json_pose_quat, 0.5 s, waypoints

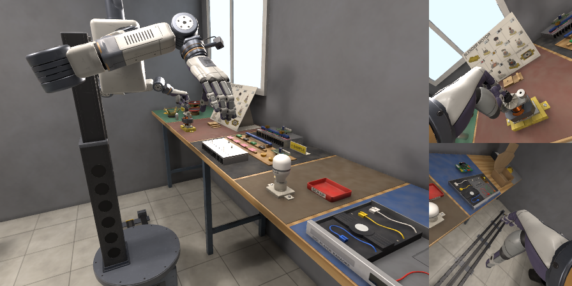R 213 -623 1112, 1 0 -100, 26 -97 0, 96, tips 15 -12 123, 21 106 124, 4 106 125, -13 107 122, -28 104 102. L 434 341 953, 31 -5 -95, -95 -2 -31, 0, tips 21 -44 80, 19 -45 123, 6 -44 75, -10 -40 66, -22 -39 60. Camera -48 -1210 1237, 38 87 -31, 91 -40 -3
{"right": {"position": [0.213, -0.623, 1.112], "rotation": [0.001, -0.992, -0.129, -0.003], "gripper": 0.096, "thumb": [0.015, -0.012, 0.123], "index": [0.021, 0.106, 0.124], "middle": [0.004, 0.106, 0.125], "ring": [-0.013, 0.107, 0.122], "little": [-0.028, 0.104, 0.102]}, "left": {"position": [0.434, 0.341, 0.953], "rotation": [0.092, -0.701, 0.695, -0.133], "gripper": 0.000, "thumb": [0.021, -0.044, 0.080], "index": [0.019, -0.045, 0.123], "middle": [0.006, -0.044, 0.075], "ring": [-0.010, -0.040, 0.066], "little": [-0.022, -0.039, 0.060]}}

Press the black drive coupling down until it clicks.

{"right": {"position": [0.214, -0.622, 1.112], "rotation": [0.001, -0.992, -0.129, -0.002]}, "left": {"position": [0.431, 0.342, 0.943], "rotation": [0.086, -0.702, 0.695, -0.128], "thumb": [0.022, -0.044, 0.080], "index": [0.020, -0.035, 0.118]}}
